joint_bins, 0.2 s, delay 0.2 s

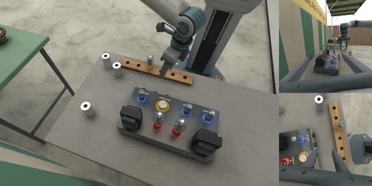R joints 101 26 -105 100 -84 89 -5, 592 -143 156, -4 -18 -98, -98 22 0, 51. L joints 31 39 4 82 117 -83 125, 660 340 253, 32 -94 -7, -94 -33 12, 128. Torso joints 652. Base. Camera 1045 -39 701, -47 -25 -85, -44 90 -2

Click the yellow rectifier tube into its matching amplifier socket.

128 148 126 142 130 122 185 101 128 128 128 128 128 128 128 255 128 128 128 128
